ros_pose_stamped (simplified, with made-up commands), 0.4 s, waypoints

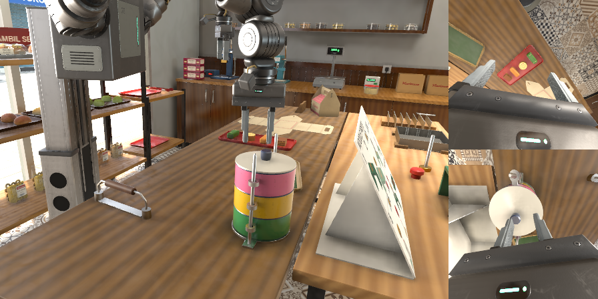R 551 -430 232, 2 0 -100, -99 12 -2, 42. L 431 260 374, 0 -1 -100, -26 97 -1, 110. Camera 505 -1145 436, -4 95 -31, 100 5 3
right_pose: {position: {x: 0.5512, y: -0.4297, z: 0.2323}, orientation: {x: -0.664, y: 0.748, z: -0.010, w: 0.007}}
right_gripper: {position: 0.0415}
left_pose: {position: {x: 0.4307, y: 0.2605, z: 0.3744}, orientation: {x: 0.130, y: -0.991, z: 0.003, w: 0.001}}
left_gripper: {position: 0.1100}

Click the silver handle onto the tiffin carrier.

right_pose: {position: {x: 0.3863, y: -0.4621, z: 0.2483}, orientation: {x: -0.812, y: 0.575, z: -0.060, w: 0.085}}
left_pose: {position: {x: 0.4296, y: 0.2596, z: 0.3751}, orientation: {x: 0.130, y: -0.991, z: 0.003, w: 0.001}}
